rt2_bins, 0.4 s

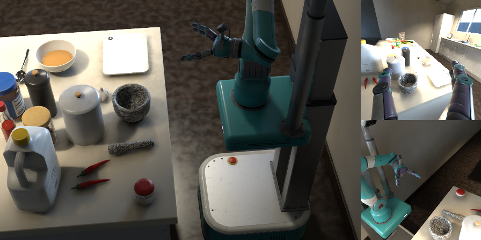R 291 111 326, 93 -37 -7, -36 -92 13, 106, tips 0 -63 122, 10 62 123, -10 62 123. Camera 413 1417 1490, -4 -65 -76, -100 8 -2

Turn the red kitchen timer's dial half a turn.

0 154 177 106 116 177 161 41 128 135 129 128 121 128 128 121 128
